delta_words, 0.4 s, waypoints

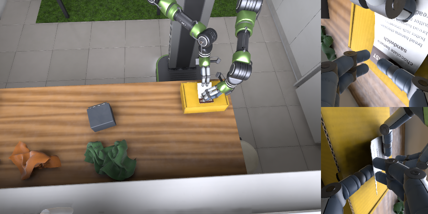R 245 929 548, 7 57 -82, 1 -82 -57, 0, tips 0 -8 145, 12 6 146, -12 6 146. L 245 938 463, -70 69 -21, 66 73 19, 10, tips 0 12 144, 12 -15 147, -12 -15 147. Base. Camera 1040, 1 92 40, 100 -1 0

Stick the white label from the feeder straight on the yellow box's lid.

R right 0t500505498i500494498m500495497 L left 1 down 4 tipaway 0 open 5t500505502i500500500m500500500 B500500500
